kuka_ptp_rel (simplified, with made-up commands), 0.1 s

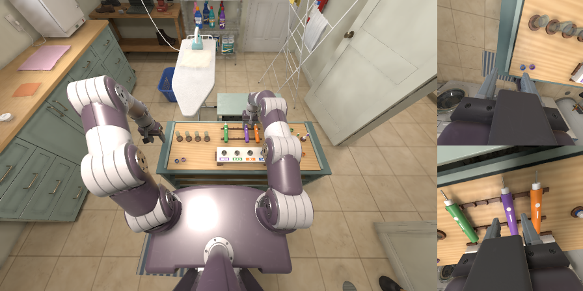R joints 0 74 3 53 0 52 0, 595 -190 89, -5 0 -100, -1 -100 0, 46. L joints 21 22 36 89 0 33 -21, 427 328 189, 0 0 -100, 0 -100 0, 52. Torso joints 849. Base. Head 0 60. Camera 12 1 858, 49 0 -87, 0 -100 0

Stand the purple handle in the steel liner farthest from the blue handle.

R: PTP_REL {A1 -0.04, A2 0.39, A3 -0.13, A4 -0.41, A5 0.01, A6 0.17, A7 0.03}
L: PTP_REL {A1 -0.04, A2 0.10, A3 -0.04, A4 -0.11, A5 -0.02, A6 0.07, A7 0.06}
